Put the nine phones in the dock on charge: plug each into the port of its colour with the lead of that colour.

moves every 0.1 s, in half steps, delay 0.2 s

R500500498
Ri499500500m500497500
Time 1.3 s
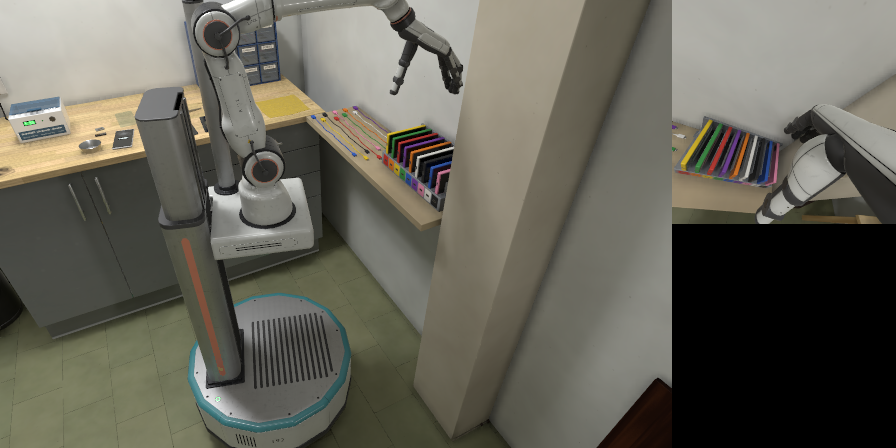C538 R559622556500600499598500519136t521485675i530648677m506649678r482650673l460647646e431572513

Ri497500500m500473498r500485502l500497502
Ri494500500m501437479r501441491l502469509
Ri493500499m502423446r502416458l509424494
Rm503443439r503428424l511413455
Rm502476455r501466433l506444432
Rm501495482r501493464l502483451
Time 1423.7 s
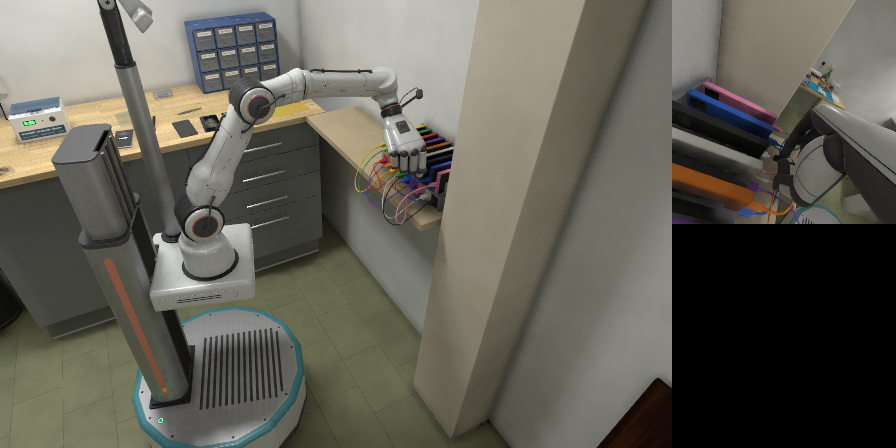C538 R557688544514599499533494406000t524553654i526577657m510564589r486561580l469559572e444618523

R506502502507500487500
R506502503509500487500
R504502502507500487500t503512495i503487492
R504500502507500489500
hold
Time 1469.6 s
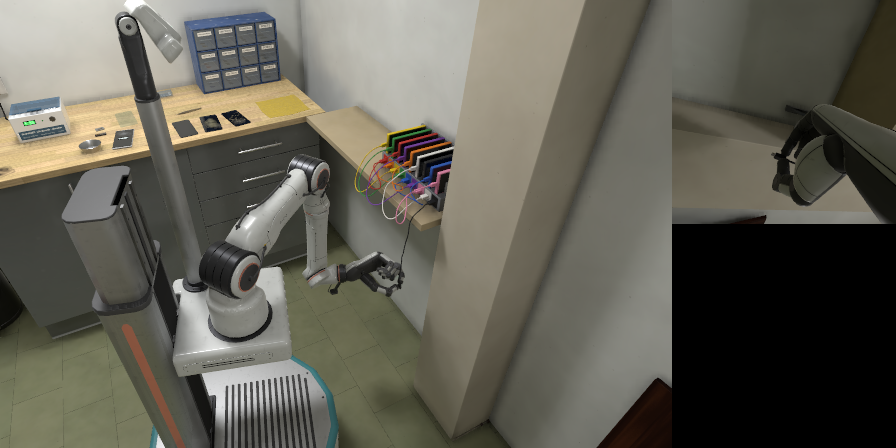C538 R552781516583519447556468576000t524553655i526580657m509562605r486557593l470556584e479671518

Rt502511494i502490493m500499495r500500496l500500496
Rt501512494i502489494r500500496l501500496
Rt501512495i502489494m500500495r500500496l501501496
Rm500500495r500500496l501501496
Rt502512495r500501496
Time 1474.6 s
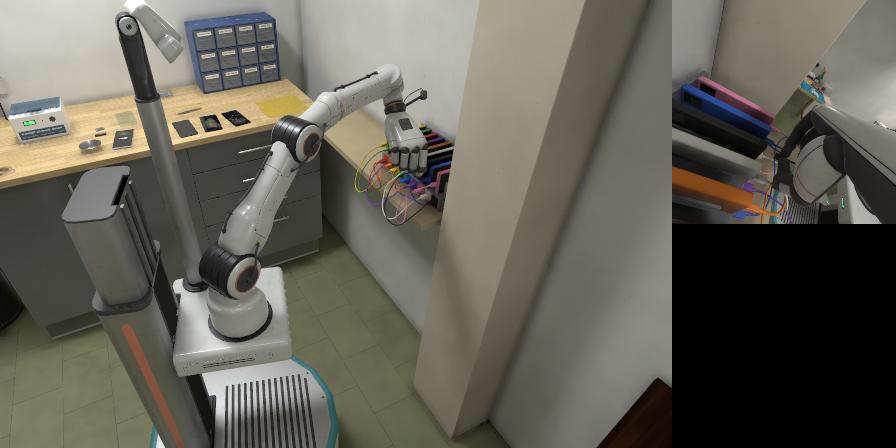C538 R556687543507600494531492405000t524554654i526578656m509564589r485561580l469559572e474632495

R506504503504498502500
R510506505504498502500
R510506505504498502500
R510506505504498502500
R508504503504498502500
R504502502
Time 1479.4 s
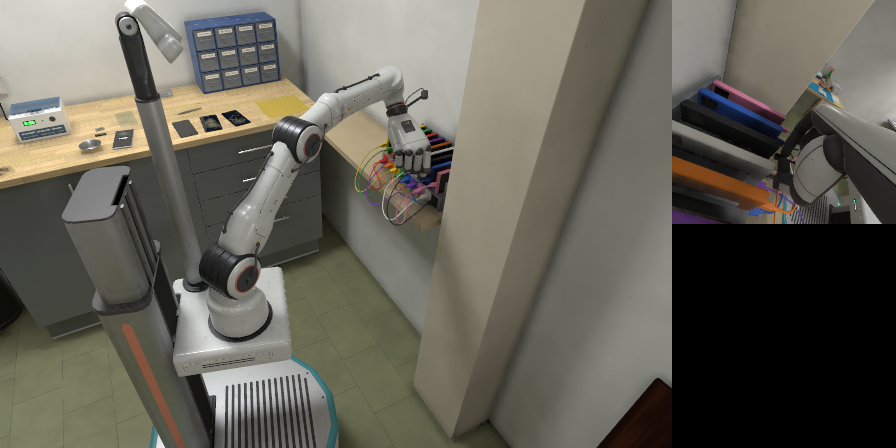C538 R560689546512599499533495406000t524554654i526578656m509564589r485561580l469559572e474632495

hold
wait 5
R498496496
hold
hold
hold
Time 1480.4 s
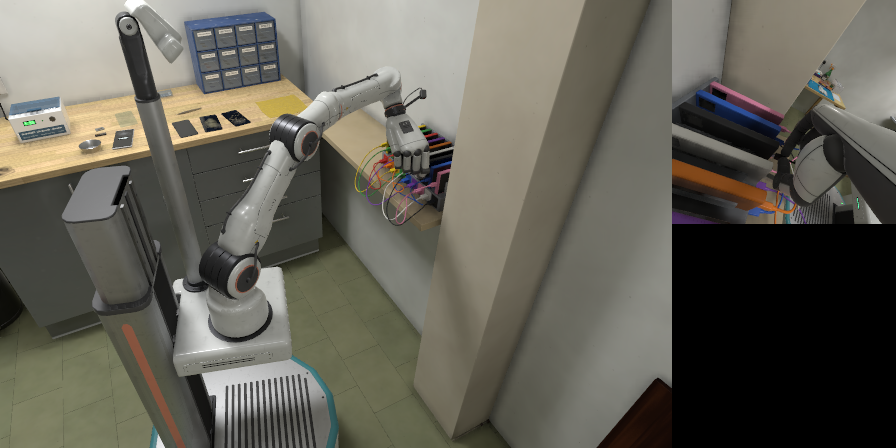C538 R560689546513599499532495405000t524554654i526578656m509564589r485561580l469559572e473630494

R500498500
R504498500
R506500500498498502500
R504500500
R502498500
R502496500500500500500
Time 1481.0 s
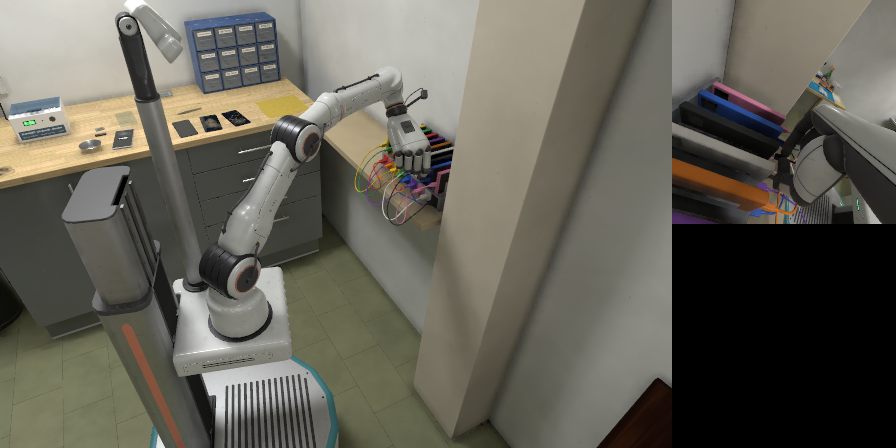C538 R561689546512599499533495406000t524554654i526578656m509564589r485561580l469559572e474632495

Rt503512494
hold
hold
R500500498
R502502496
hold
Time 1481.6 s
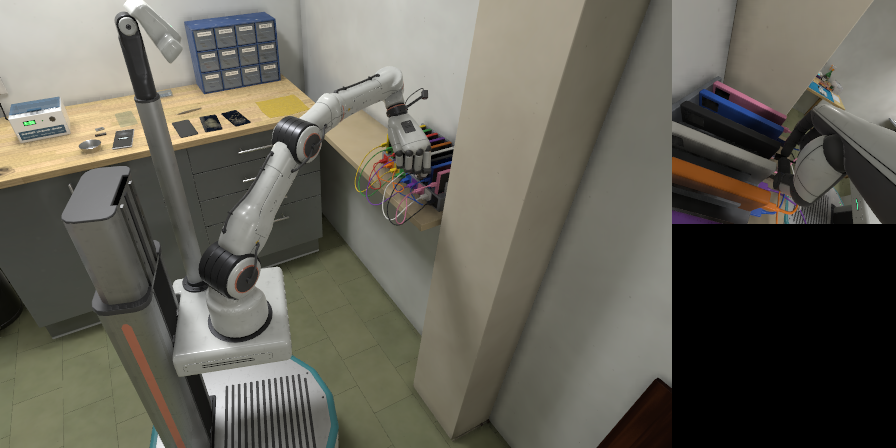C538 R561689547512599499533495406000t524554654i526578656m509564589r485561580l469559572e474633495

hold
R500500498
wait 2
R502500500
R504500500
R504500500
hold
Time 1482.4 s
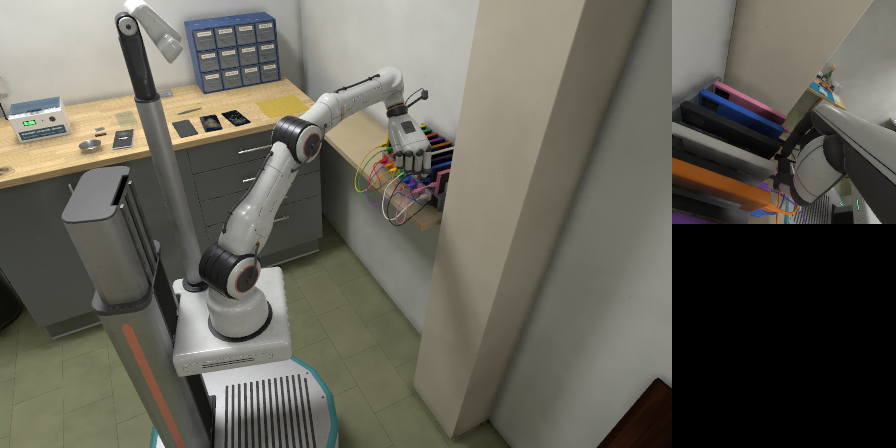C538 R561689546512599499533495406000t524554654i526578656m509564589r485561580l469559572e474632495

hold
hold
hold
R504500500
R506500502500498500500
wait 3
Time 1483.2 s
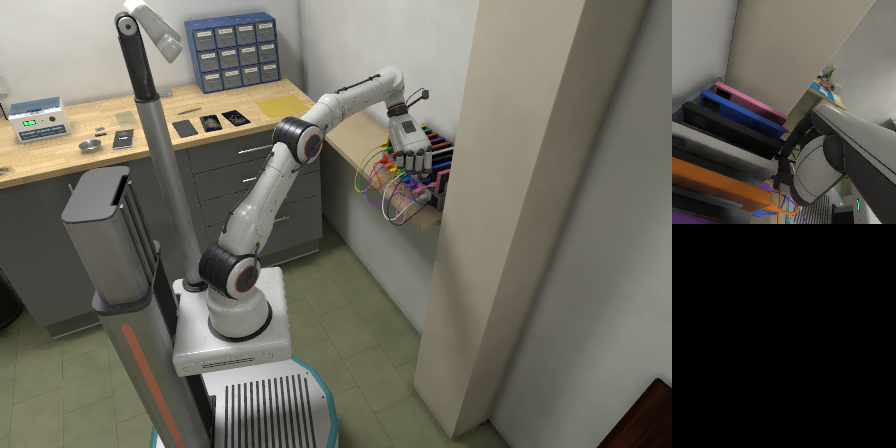C538 R561689547512599499533495406000t523555654i526578656m509564589r485561580l469559572e475633496

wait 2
R506502498500498500500
R506502500500496500500
R506500500
hold
Rt505512495i502488494
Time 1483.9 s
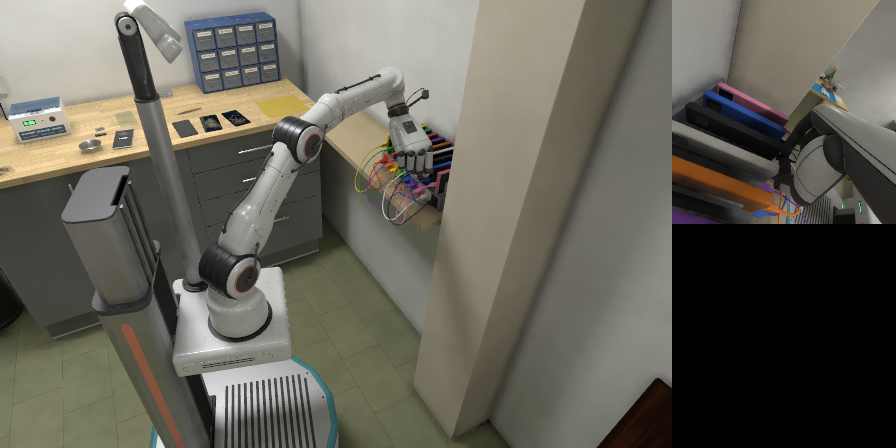C538 R562689547512599500535495406000t523555653i526579656m509564589r485561580l469559572e475633495

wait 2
R502500498t503506497i501494497
Rt500500499i500499500
R500498498t500499500i500501500
R498498498t500498500i500502500
R496498496t501498500i500502499
R496496496t501497500i500502500
R494492497
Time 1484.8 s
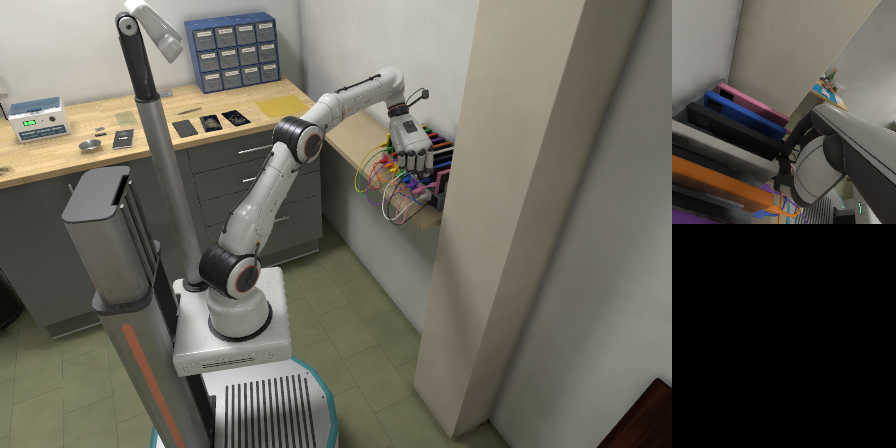C538 R562689547512599499535495406000t522553654i526580657m509564589r485561580l469559572e475633495

R492490495i500502500m500500501r500500501l500500501
R487492491502496496500m500499507r500500504l500500504
R481496488505494492500t501500501m500497511r500498505l501497507
R477498488507494489500t501500501m500497511r500497509l501498504
R481498488507496491500m500500504r500498507l501497507
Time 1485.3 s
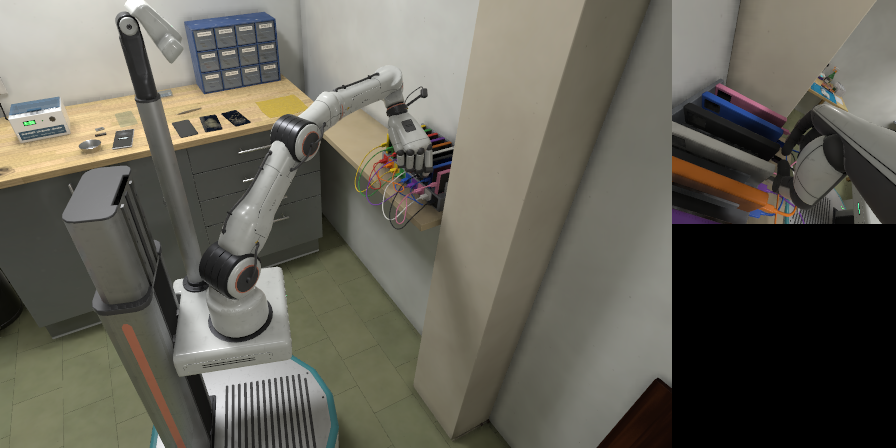C538 R561688546513599500536495407002t523550653i526583656m509564591r485561581l468559574e473630493

R489500491504498496500m500500503r500501505
Rm500500503r500500503l501498504
Rm499500503r500500503l501500502
R498498498m499500503r500499502l501500502
Rm500501503r500499502
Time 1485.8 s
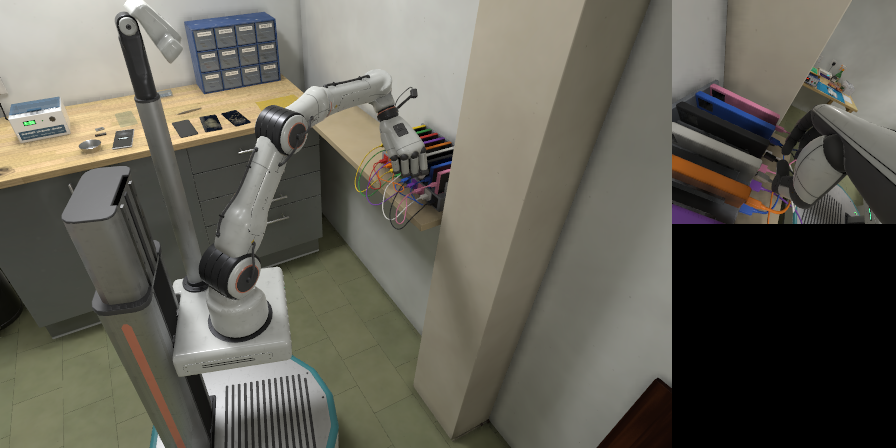C538 R558688544519598505539497408001t524550654i526583657m509561602r486559591l469555583e466622487

R498498498
Rm500501501
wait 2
R498504496502500496500
R496512496503500494500
R494514498505500492500
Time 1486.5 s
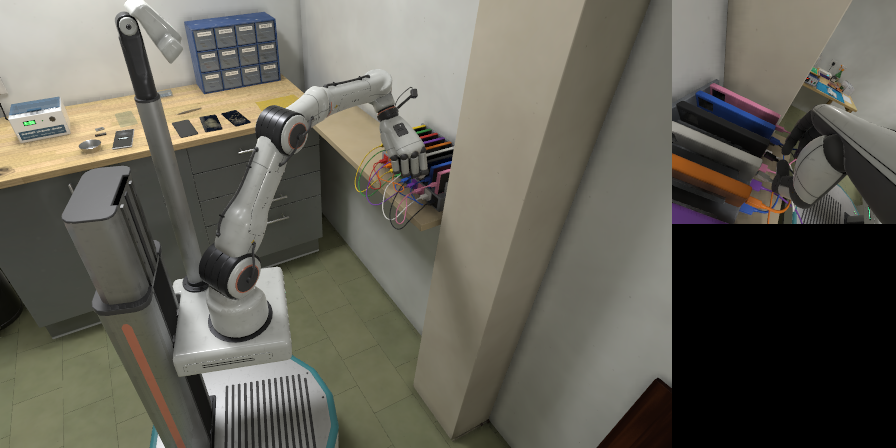C538 R558689544519598505539497408001t524550654i526583657m509562605r486557594l470555585e467622487

R494512498505500492500
hold
Ri499500500
R498500498t500499500
Rt500505500i500495500
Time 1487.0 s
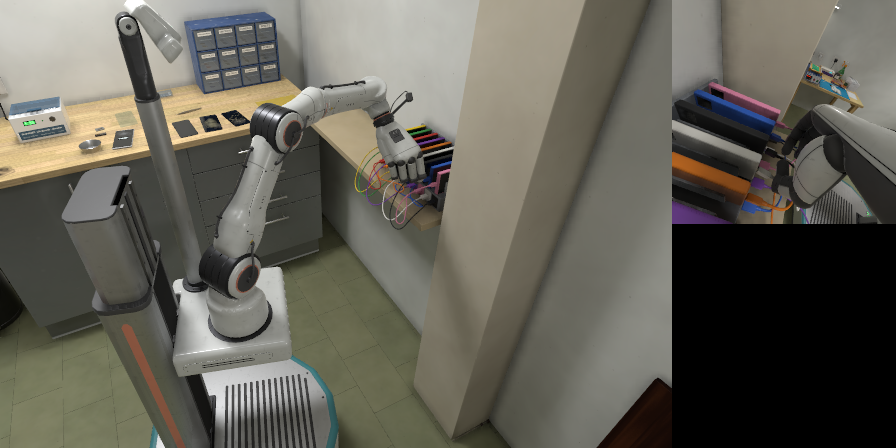C538 R557692545524597508539498408001t525550654i526583656m509562605r486557594l470555585e464620485

hold
hold
Rt500504500i501495500
Ri501495500
Rt500503500i501494500
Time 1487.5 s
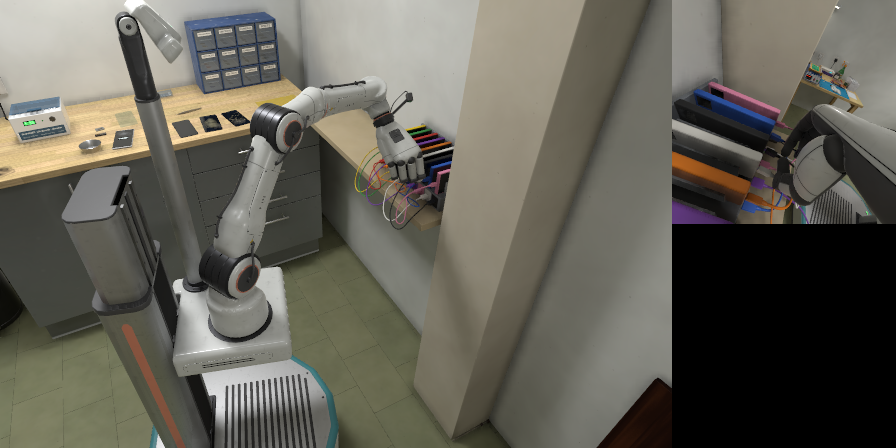C538 R557692545524597508539498408000t525555655i526580657m509562605r486557594l470555585e464620485

Rt499504500i500494499
R500498498i500494499
Rt499505500i500498499
Rt500502498i501496497
R500498498t501506496i502492495m500500497r500500497l500500497
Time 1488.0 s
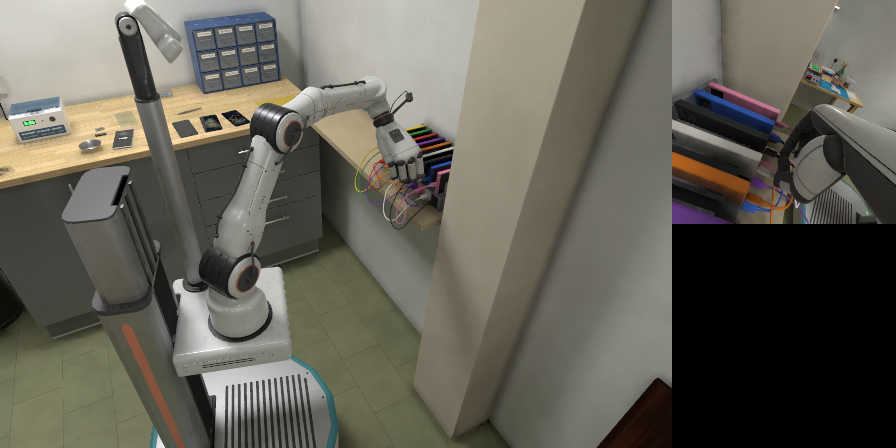C538 R557692545524597508539498408000t524558656i526576659m509562605r486557594l470555585e464620485

R502494500498500504500t501509495i502488494m500500495r500500496l501500496
R502490500497500508500t501510495i502488494r500500496l501501496
R504490500495500508500m500500495r500500496l501501496
R504492500497498506500t501507496i502492495m500500496r500500496l501501496
Rt500504498i501494497m500500496r500501496
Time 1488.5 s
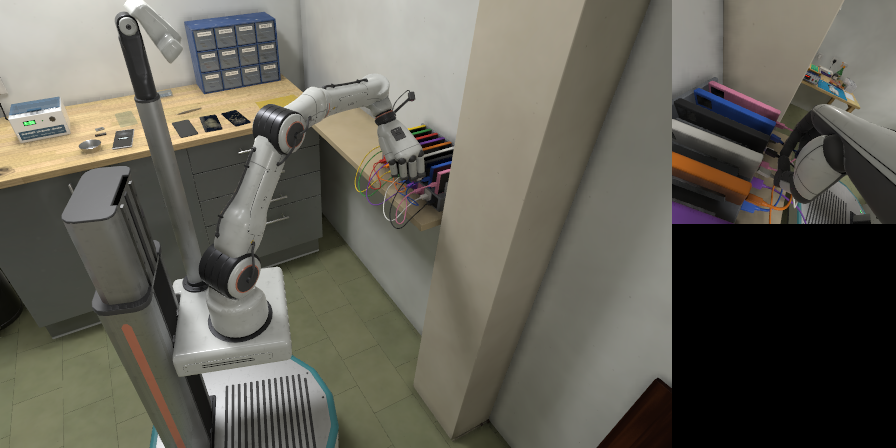C538 R557691545521598506539498408000t525558655i526575658m509562600r486557589l470556581e465621486

Rm500500497l500501498
R502496500500500500500m500500499l500501500
Rm500500501r500501500l500500501
Rr500501501
hold
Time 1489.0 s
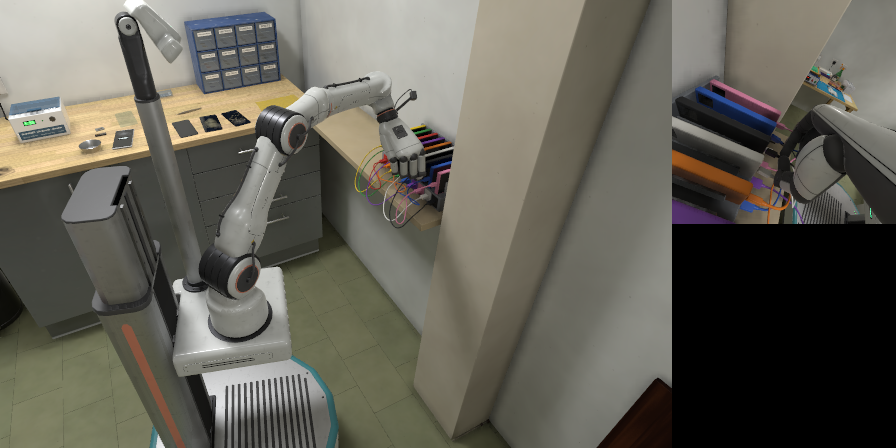C538 R557690545518598505539498408000t524558655i526575658m509562596r486558585l470557577e467622487

hold
R506496498
R508496499
R510496501m500500501
R510498501
R510498499
hold
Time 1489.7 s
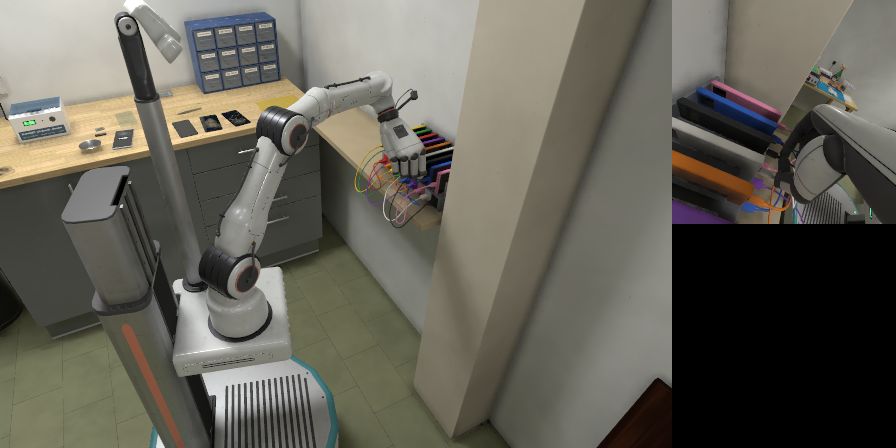C538 R558690545518598505539498408000t523557656i526575658m509562597r486559586l470557578e467623488

hold
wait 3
R500498496t502504498i501495497m500500501r499500501l501500501
R496498494t502499498i500501498m500500503r499500503l500500502
R496496494t501493499i499508498m500499505
Rt502491499i499510499m499499505r500500503l500499502
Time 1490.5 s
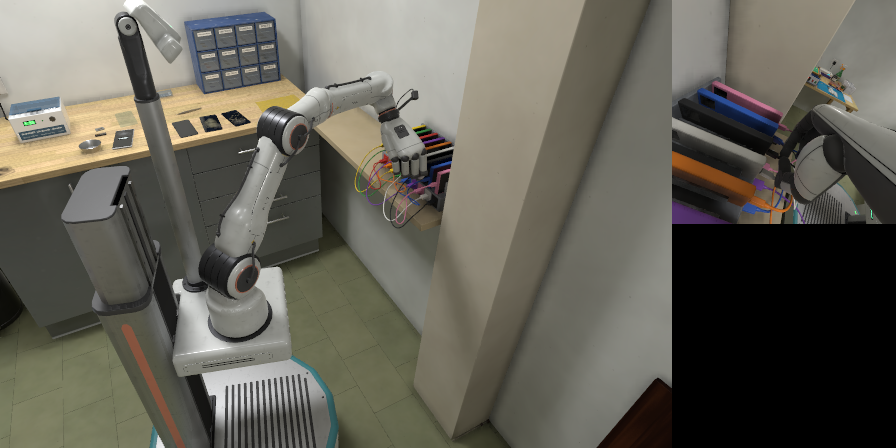C538 R558690545518598505539497408000t523557656i526575658m509562597r486559586l470557578e467623488

R498494498i499509500m499500503r500500503l500500502
R498492498m500501503r500500503l500500502
R496486496t500499500i500501500r500500503l501500502
R494482497t500498500i500501500m500501502r500499502
R492484497t500493500i499506500l501499502
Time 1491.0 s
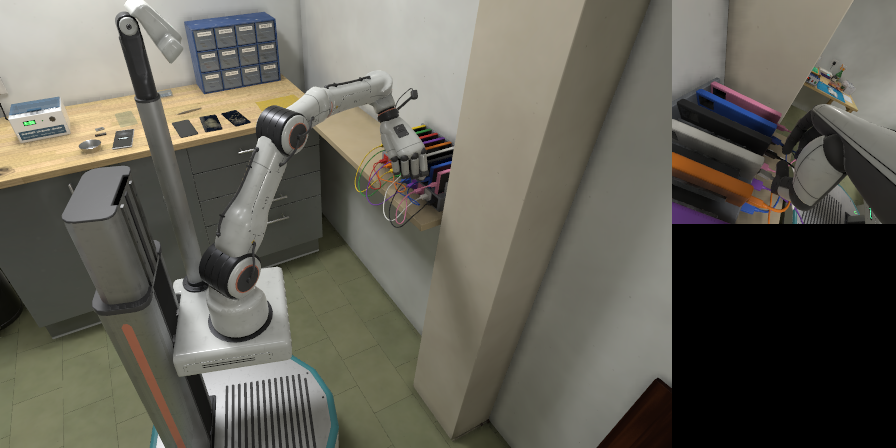C538 R558689545518598505539497408004t525548654i525586656m509561603r486558591l469557582e467622487

R490486497r500499501
R482480495i499505500
R474470496t500499500i500501500
R460462505t499495501i499505500
R451462516t498490502i498510501
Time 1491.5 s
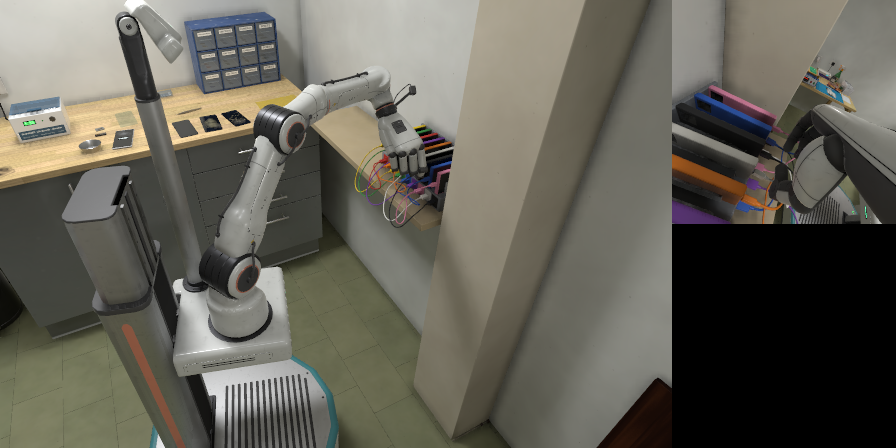C538 R555685544518598505539497408014t525541654i525592657m509562605r486557594l470556584e465621486

R440466531
R435470541i499506501
R430474552
R430478556
R440484551
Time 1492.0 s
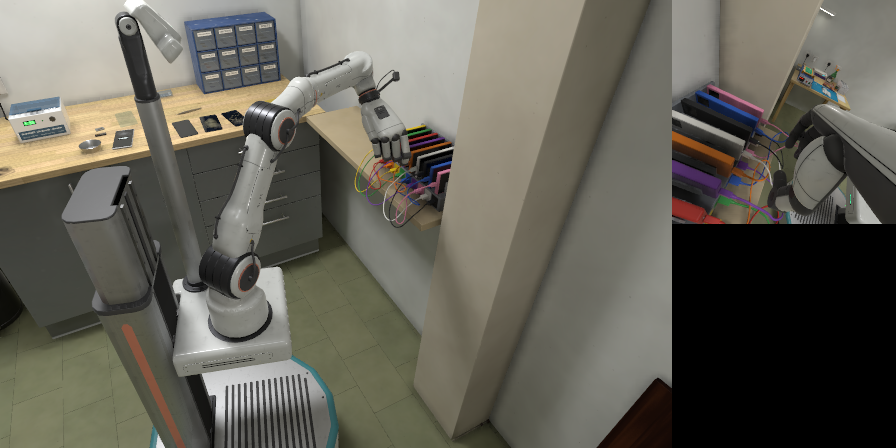C538 R542676550519598505539497408029t523532656i523602658m509562605r486557594l470556584e460619487

R453486540
R468490527
R479492516
hold
hold
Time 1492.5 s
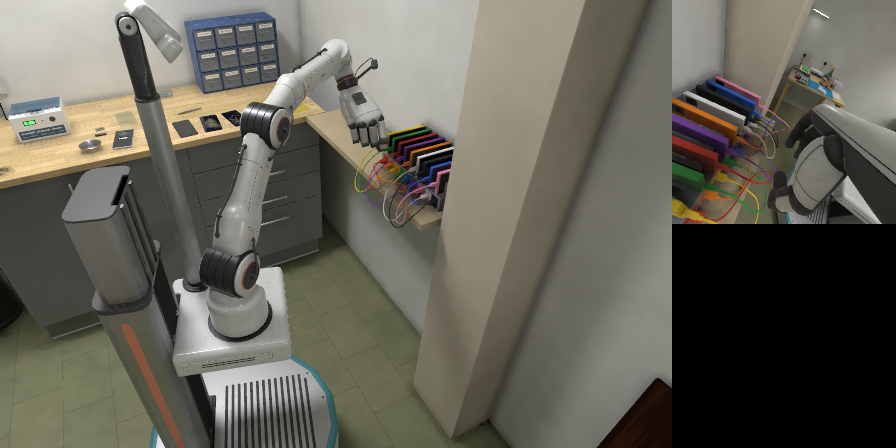C538 R527672562519598505539497408030t523531656i523602658m509562605r486557594l470556584e456622494

hold
hold
R498498498
hold
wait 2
R507502493t502511499i501494499
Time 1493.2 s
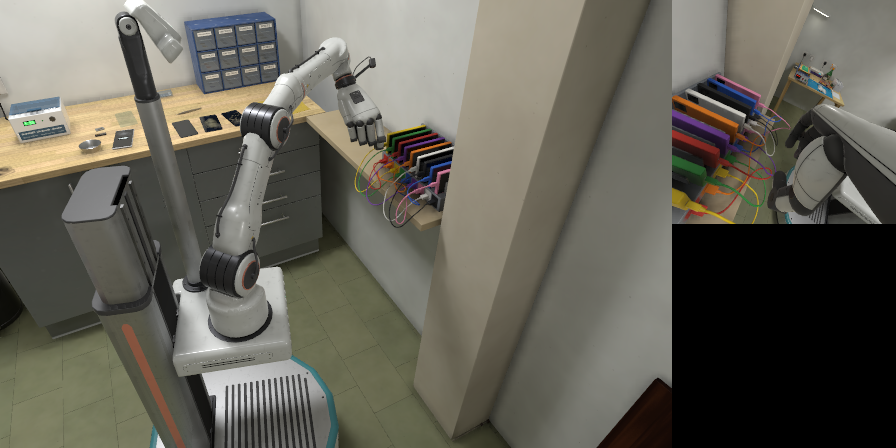C538 R526671563518598505539497408030t523531656i523602658m509562605r486557594l470556584e456623494

R519508486498500498500t502516499i502489499
R538516477498500496500t501515499i501489499
R554522470498500496500i501490499
R569528460496500494500t500504500
R575532458495500492500i501495500
R567534462496500494500t500493499i500498500
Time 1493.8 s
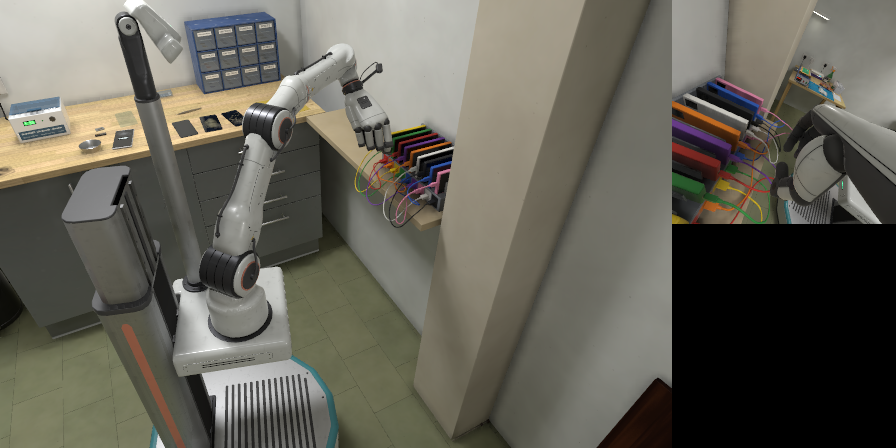C538 R534675559520598503539495408008t524547655i524591657m509562605r486557594l470556584e458623493

R552532472498500494500t501497498i501494498m500500498r500500498l501500499
R537530483t500498500i500499500m500500501r500500501l501500500
R519526492t500505499i500497499m500500499r500500499l500500499
R510518495498500498500t500502501i500500501m500500502r500500501l500500501
R502510498t500502499i500498499m499500500
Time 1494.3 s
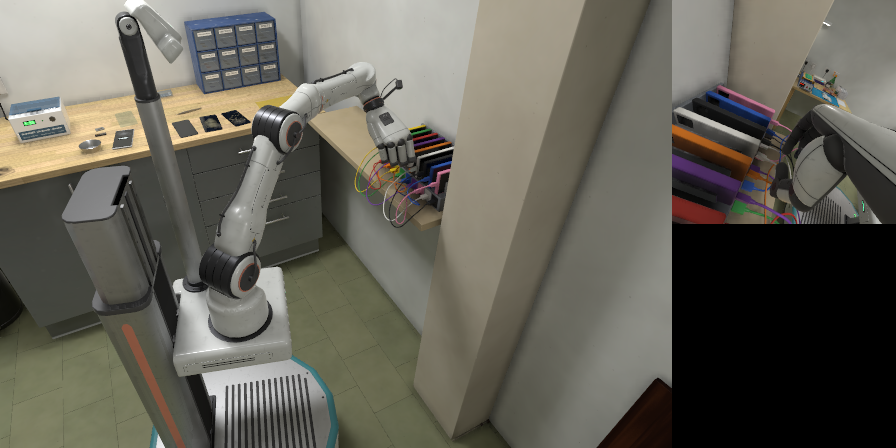C538 R551684552524597500539491408007t525545654i526584656m509562604r486557593l470556584e464624492

R500502498t501504498i501495498m500500497r500500497l501501498
R498500498t500501500i500499500m500500501r500500501l501500500
Rt500503499i500497499m500500499r500500498l501500498
Rt499499502i499503502m500500503r500500502l500499502
Rl500500501
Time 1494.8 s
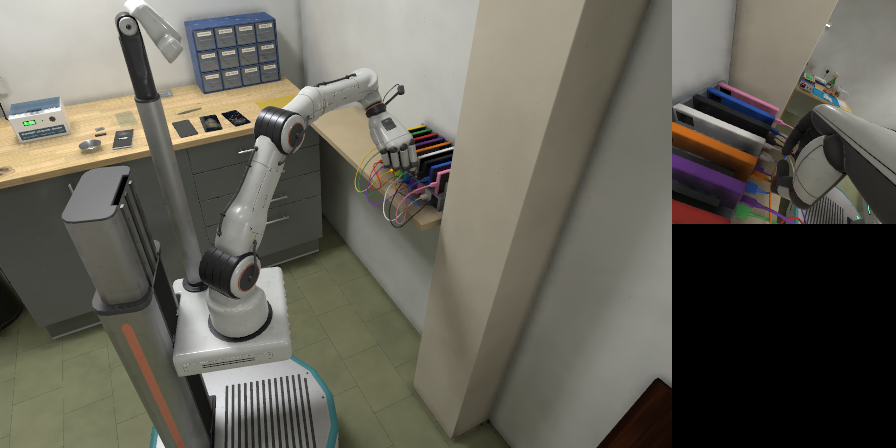C538 R552687551525597499539489408000t525550653i526582655m509561603r486557592l470556583e465625493

hold
Rt500499500
hold
Ri500499500
R498502498
R498506498502500498500
R498510500502500496500
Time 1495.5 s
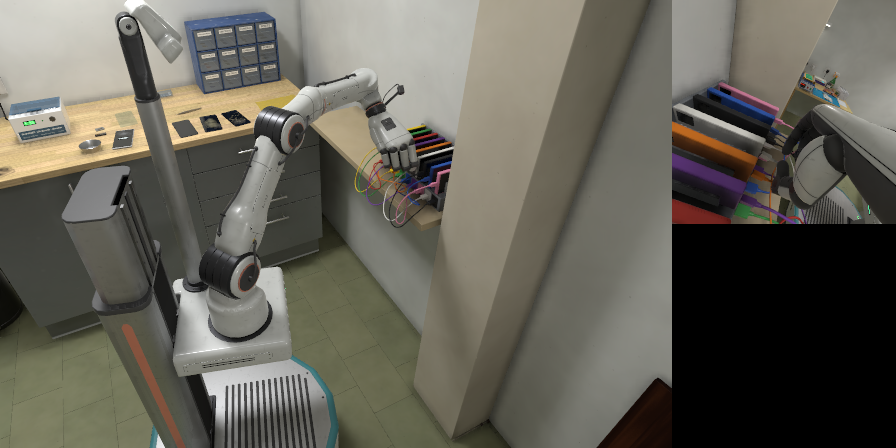C538 R552687551525597499539489408003t524549654i525585657m509561606r486557594l470555585e464625493

R498510500502500496500
R500512500502500498500
R500508500502500498500
R498504498
hold
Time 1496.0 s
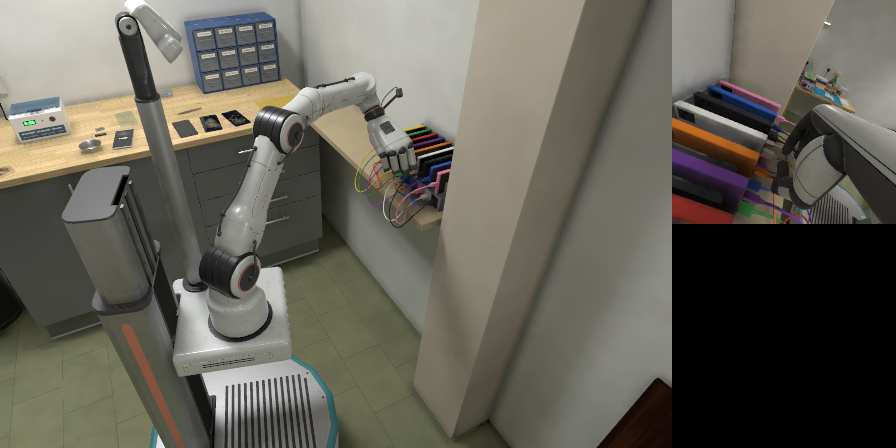C538 R552690552527596501538490408003t524549654i525584657m509561606r486557594l470555585e464624492

hold
Rt500501500
Rt500505500i501494499
hold
hold
Rt500503500i500495500
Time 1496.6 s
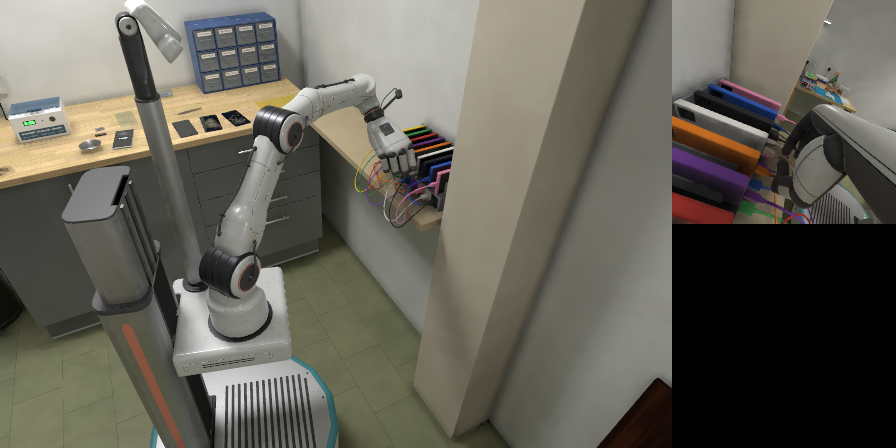C538 R552691552528596501538490408000t525551654i526582657m509561606r486557594l470555585e464624492

Rt500503500
Ri500495500
Rt500504500i501495499
Rt500504500i501495499
Rt500504500i501495499
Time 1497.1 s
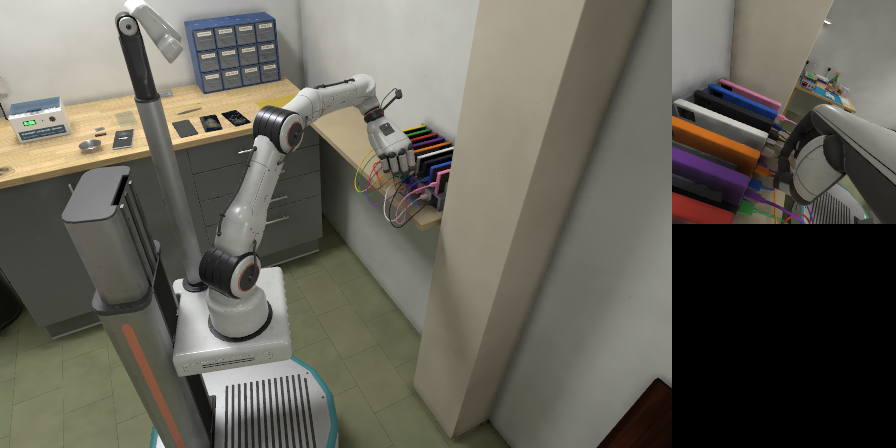C538 R552691552528596501538490408000t524556654i526576657m509561605r486557594l470555585e464624492

Rt500505500
Rt500505499i500499499
R500498498t500504497i500496497m500501499r500500499l500500499
R500496498502500502500t501507496i502492495m500500496r500500496l501500496
R502494496502500506500t501510494i502488493m500499495
R504490496503500508500i502489494m500500495r500500496l501501496
R506490496503500510500m500500495r500500496l501501496
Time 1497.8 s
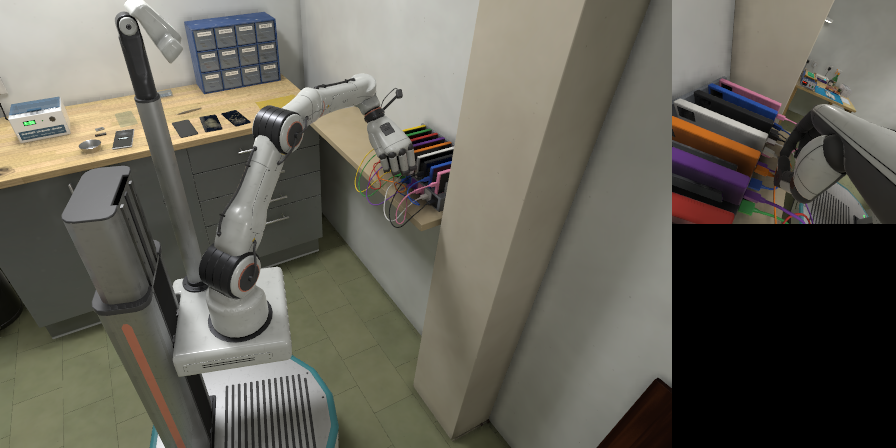C538 R552691552527596502539491408000t525558655i527575658m509562603r486557591l470556582e464624492

R508490497503500508500m500500495r500500496
R508494499502500506500m500500496r500501496l501501497
R508496501m500500496r500501496l500501497
Rm500500496r500501496l500501497
Rm500500496r499501496l500501497
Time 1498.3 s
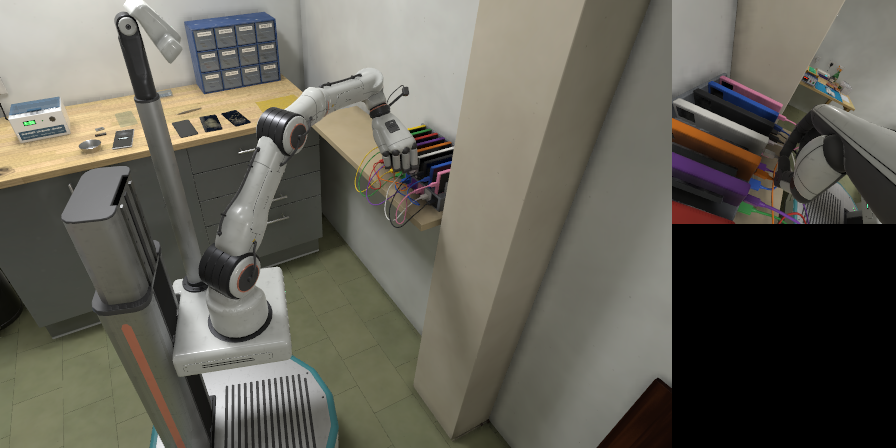C538 R553689552520598503539496408000t524558655i526575658m509562596r486557586l470557577e466625492

Rm500501496l500501497
Rr499502498
Rm500502498r500502498l500501499
hold
Rr500502499
hold
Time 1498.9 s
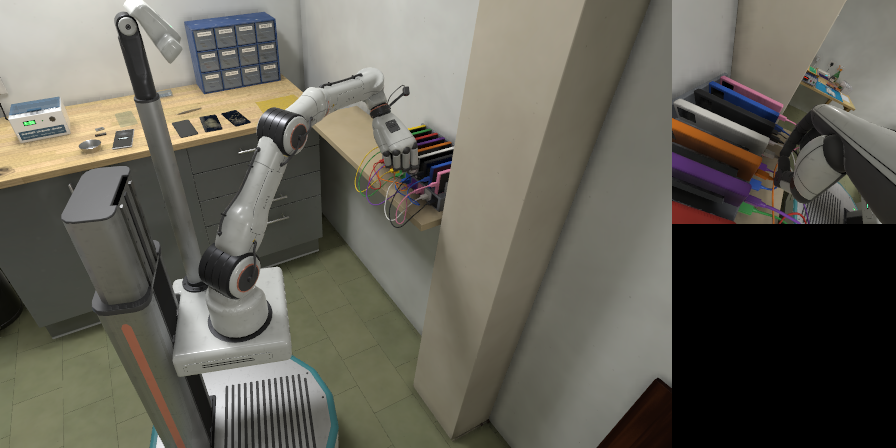C538 R553689552520598503539496408000t524558655i526575658m509564589r486560580l469559572e466626493

R502498498
R500498496
R498498494
R494498495
R494498495
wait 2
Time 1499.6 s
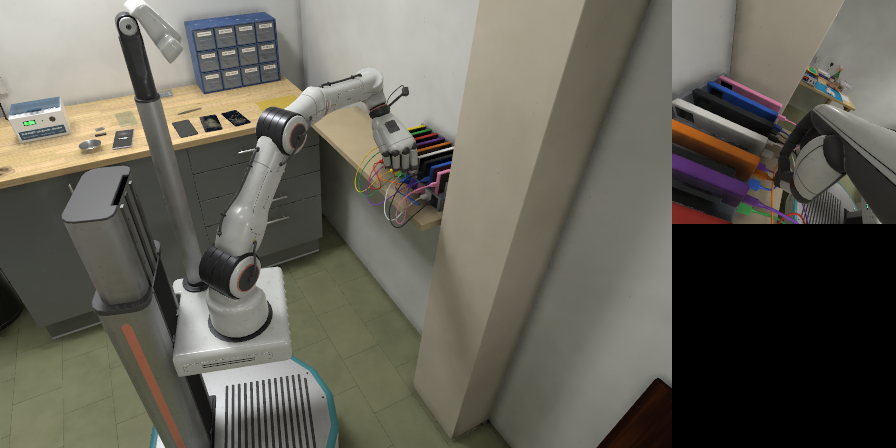C538 R552689552520598503539495408000t524558655i526574658m509564589r486561580l469559572e466625492

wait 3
R500498500
R504498502
R506498502
R506498502
R508498501
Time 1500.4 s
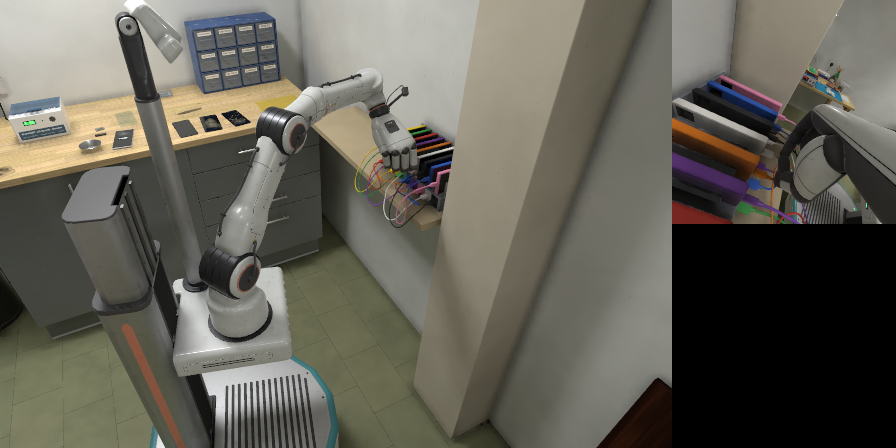C538 R553690552520598503539495408000t524558655i526574658m509564589r486561580l469559572e466625492

R508498501
R508498501
hold
hold
hold
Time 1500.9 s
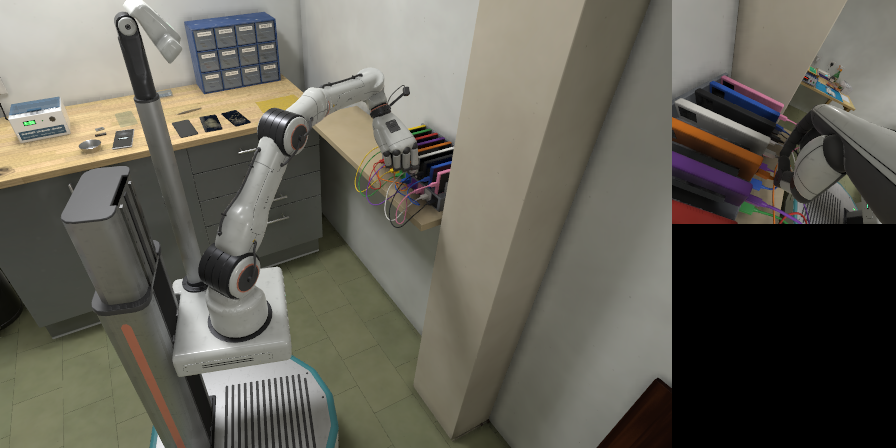C538 R553690553519598503539495408000t524558655i526575658m509564589r486561580l469559572e467626493

hold
R500496496t502508495i502491494m500500501l500500501
R496496494t501501497i501498497m500497505r500498505l501499502
R498496494t500494499i499506499m499497511r500495508l501498506
Rt500491499i499509499m499499513r500498507l501497507
R500496498t500491501i498510501m499501510r500499504
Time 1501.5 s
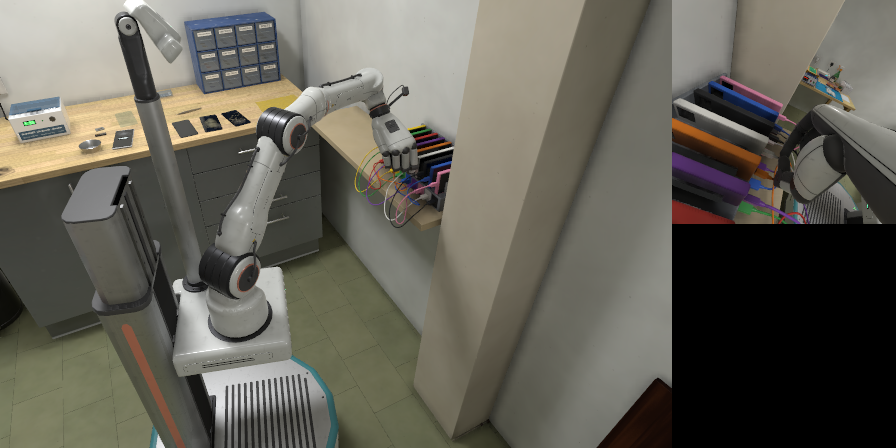C538 R553689552520598504539495408000t524557654i527575657m510562592r486560582l469559574e466625492

R498492498t500496500i499505500m500502505r500500503
R496486496t500499500i500501500m500500503r500500503l500500502
R494482495r500500503l500500502
R494484495m500500501r500500503l501500502
R495486492r500500503l501500502
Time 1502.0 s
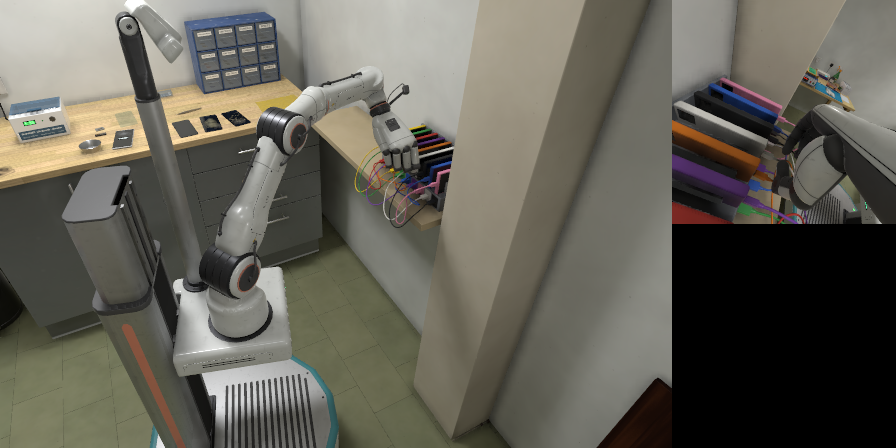C538 R553688552520598503539495408003t524549654i525585657m509562605r486557590l469556581e466625492

R495482486l501500502
R495478482
R495480484l500499501
R497486488
R497492492
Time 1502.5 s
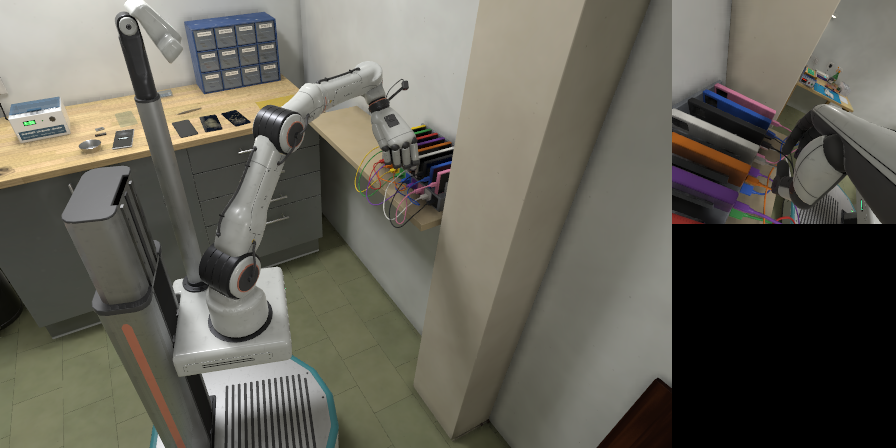C538 R552683549520598504539496408003t524549654i526585657m509562605r486558593l470556584e465623490

hold
hold
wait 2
R501498492t500499501i499501500
R507498483
R516500471504500500500t500499500i500501500
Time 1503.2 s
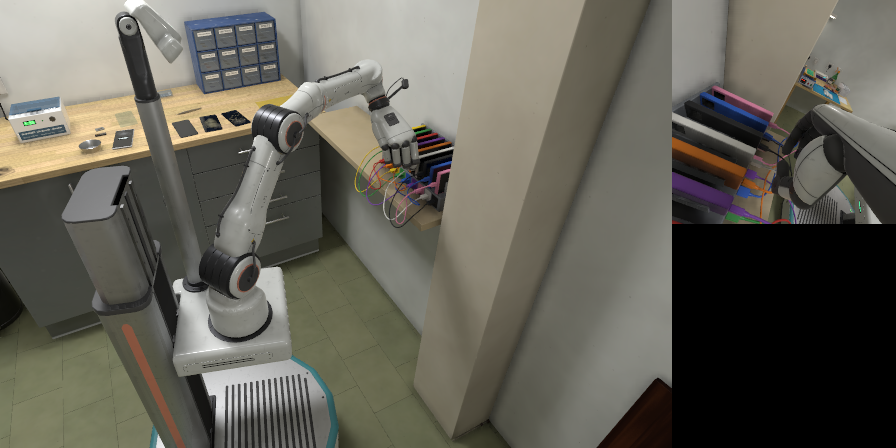C538 R551682548520598503539495408003t524549654i525585657m509562605r486557593l469555584e464622489

R521502462504500498500
R521504460504500498500
R519510464504500498500
R514512473
R509514481
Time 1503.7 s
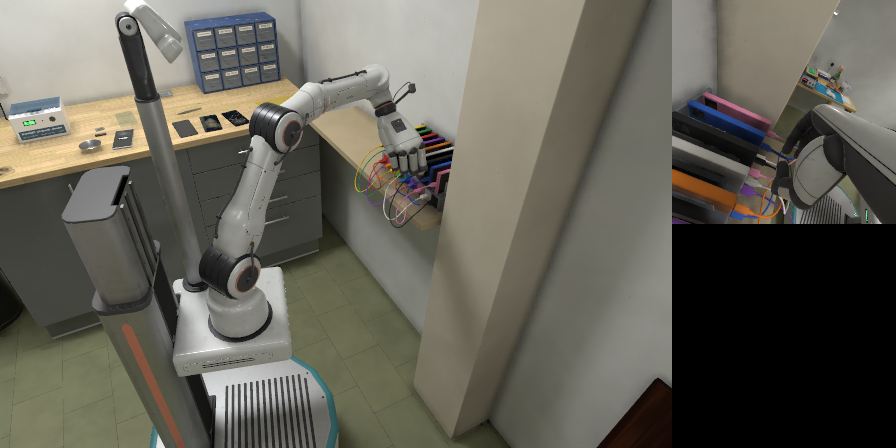C538 R557684540521598506539497408004t524548654i525586657m509562605r486557593l469555584e464619484

R505510490500500498500
R503508494
R500502496
hold
hold
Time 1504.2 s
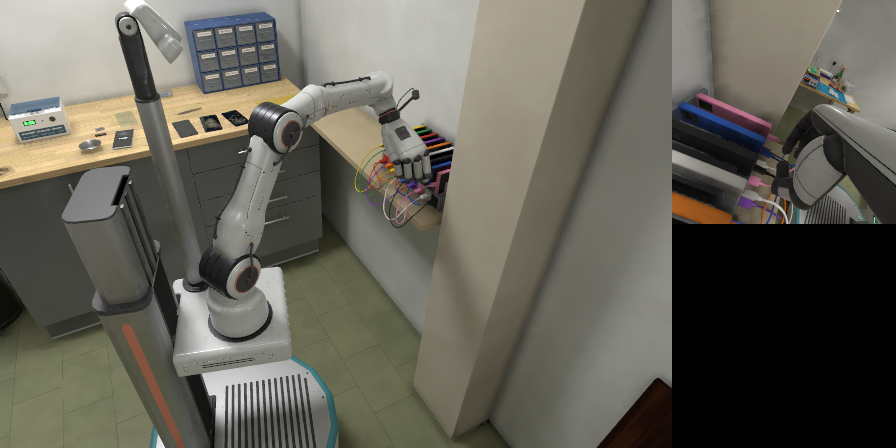C538 R559687537522597507539498408004t524548654i525586657m509562605r486557593l469555584e464618481

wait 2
R500504498500500498500t501502499i500498499
R500512498502500496500t501505499i501495498m500500497r500500498l501501498
R500514500t500502499i500498499m499500500r500499500l501500500
R500510498502500496500t500504499i500496499m500500497r500500498l501501498
R500506498t499498501i499502501m500500502r500500501l500500502
Rt500498501r500500501l500500501
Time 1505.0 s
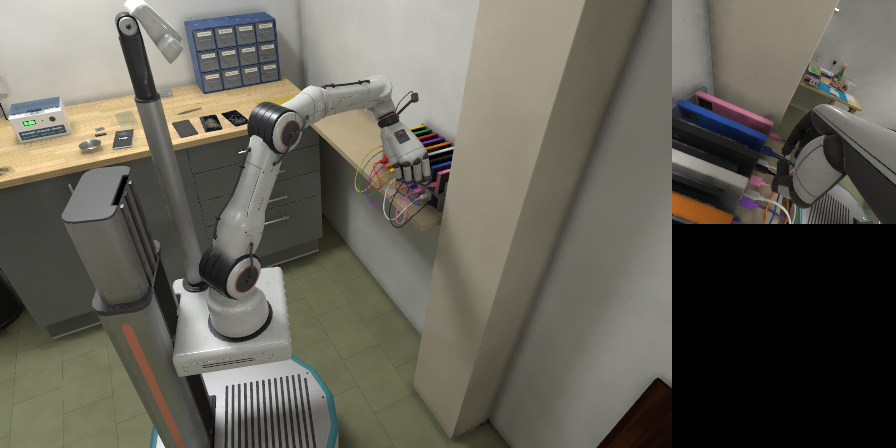C538 R560689537523597507539498408000t525551654i526582655m509562603r486557592l470556583e464617481

R500498498502500500500
Rt500504501i500496501
hold
R498498498t500505500i501495500
Rt500504500i501494500
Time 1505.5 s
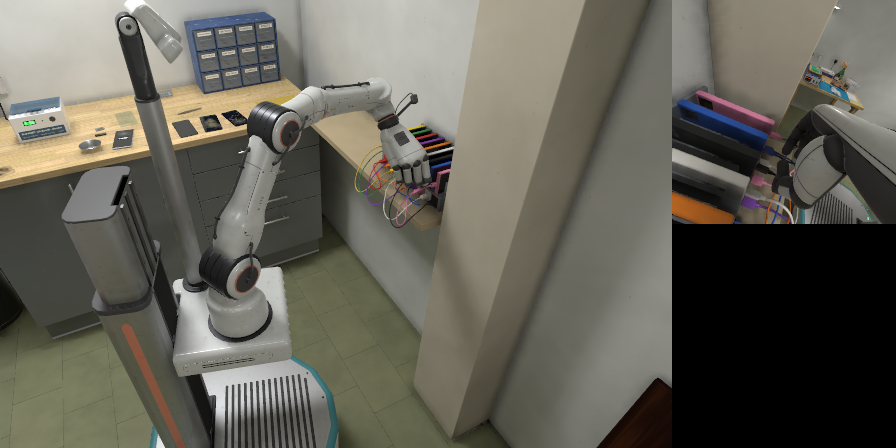C538 R560690538524597508539498408001t524550654i525584657m509562605r486557594l470556584e463617481

Rt500504500i501494500
Ri500494500
Rt500504500i500494499
Rt500504500i501494498
Rt500505499
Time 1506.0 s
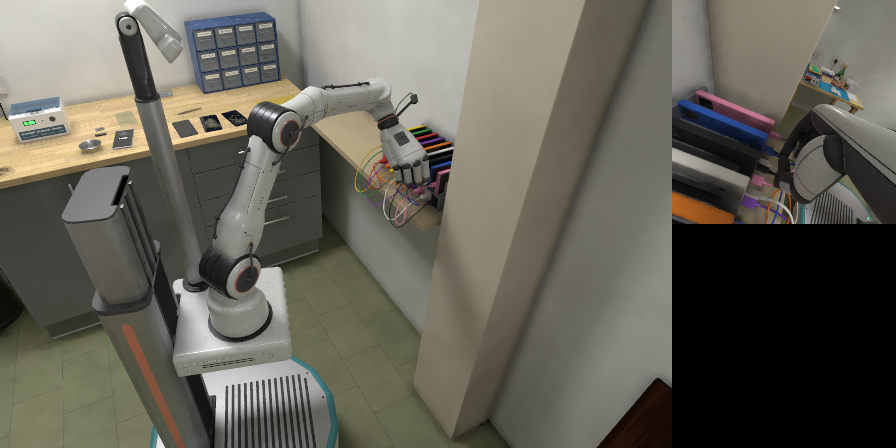C538 R560690538524597508539498408000t524557655i526576658m509562605r486557594l470555584e463617481

Rt500506499i500498498
R500498498t501504497i501495496m500500499r500500499l500500499
R502496494498500504500t501507495i502491494m500500496r500500496l500500497
R503496492497500506500t502509494i503488493m500499495l501501496
R507496493497500506500m500500495r500500496l501501496
